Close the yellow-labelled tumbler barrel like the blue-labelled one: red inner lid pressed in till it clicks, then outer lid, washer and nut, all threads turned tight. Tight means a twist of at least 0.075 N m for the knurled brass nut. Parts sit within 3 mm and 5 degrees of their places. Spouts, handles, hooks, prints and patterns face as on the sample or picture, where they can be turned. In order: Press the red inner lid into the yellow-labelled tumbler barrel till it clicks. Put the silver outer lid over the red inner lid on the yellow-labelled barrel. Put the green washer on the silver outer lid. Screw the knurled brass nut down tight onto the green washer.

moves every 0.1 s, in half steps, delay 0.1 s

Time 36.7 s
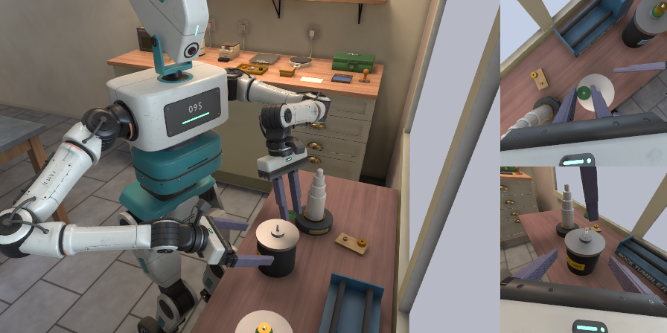C532 R506666420578548541546502411128e379625385 L526650428518596476419501442034e551606506

L481522492
L494520498
L500512500
hold
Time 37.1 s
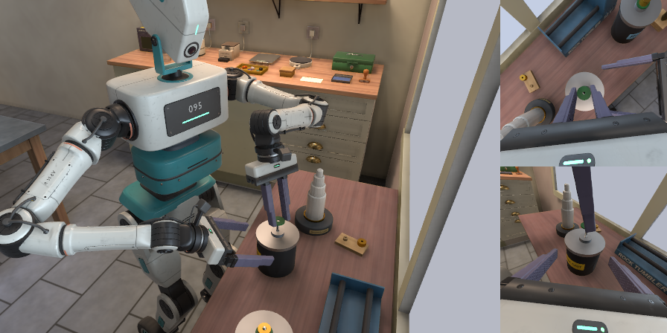C532 R506666420578548541546502411128e379625385 L520654426516596475415500447034e549608504

hold
hold
L500502500500502500500
L500506500500506500500
L500510500500514500500
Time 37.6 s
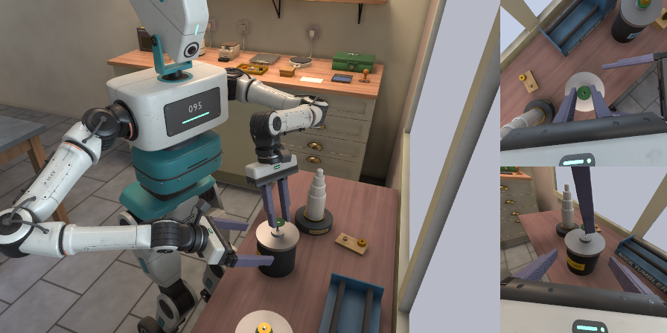C532 R506666420578548541546502411128e379625385 L520654426515596475415500447034e549609504

L498508499500526500500
L498506499500532500500
L498504499500534500500
L498504499500536500500
